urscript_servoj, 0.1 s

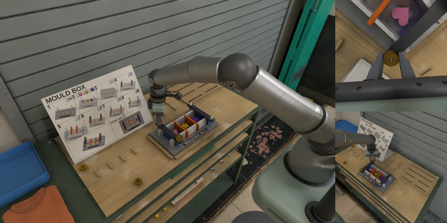R joints -46 53 -37 81 35 58 132, 602 243 104, 0 1 -100, -76 65 0, 29. Torso joints 534. Camera -15 710 807, 59 -49 -64, -65 -76 0
servoj([-0.8004, 0.9182, -0.6506, 1.4107, 0.6094, 1.0117, 2.2965])
rq_move(188)
set_torso([0.534])

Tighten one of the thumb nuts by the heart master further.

servoj([-0.8005, 0.9177, -0.6489, 1.4112, 0.6086, 1.0117, 2.2972])
rq_move(153)
